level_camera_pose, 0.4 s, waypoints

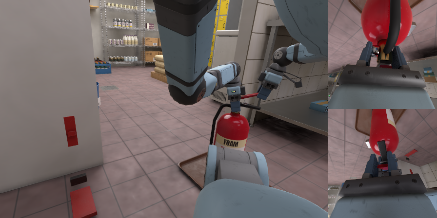R 441 210 776, -24 97 8, -31 0 -95, 24. L 347 278 801, 26 96 -9, 31 0 95, 48. Camera 719, 2 35 94, 100 -4 0
R610553444476597508469500405024 L587570450526596491531500595048

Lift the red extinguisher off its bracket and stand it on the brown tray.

R610552444476597508469500405000 L586567450526596492531499595038
